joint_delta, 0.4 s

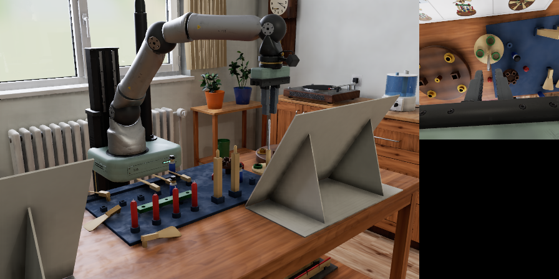R joints 2 40 33 57 -20 88 27, 640 149 216, 0 0 -100, -4 -100 0, 20. Torso joints 435. Base. Camera 1387 -678 431, -75 61 -26, 63 77 -1

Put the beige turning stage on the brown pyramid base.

R507506493560500437508500 B500500500
